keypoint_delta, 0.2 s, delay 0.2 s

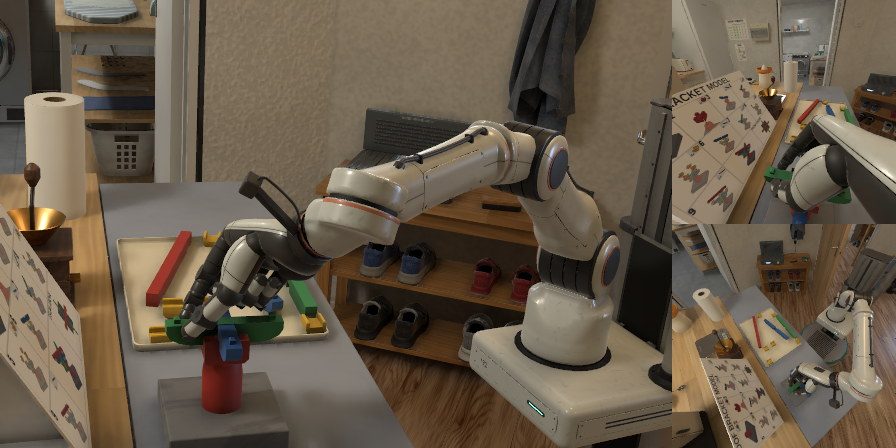R -139 554 1093, -57 81 -14, -24 0 97, 6, tips 22 47 176, 23 84 178, 10 64 89, -15 61 79, -31 59 72. Base. Camera 709, 3 35 93, 100 -7 0

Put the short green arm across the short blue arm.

R499500500502500495499500505t500495500i500505500m500500501r500500500l500499501 B500500500
